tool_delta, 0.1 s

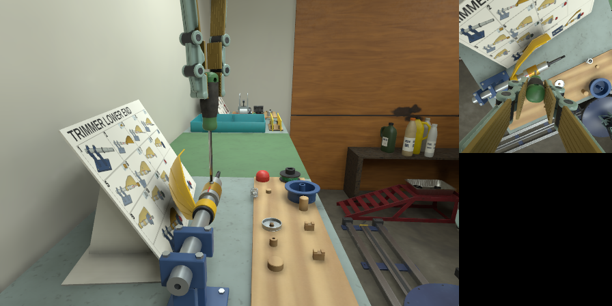R -39 26 521, 1 100 0, 64 0 77, 31. Base. Camera 347, 0 28 96, 100 1 0

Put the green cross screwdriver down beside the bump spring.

R500500497500500498491 B500500500
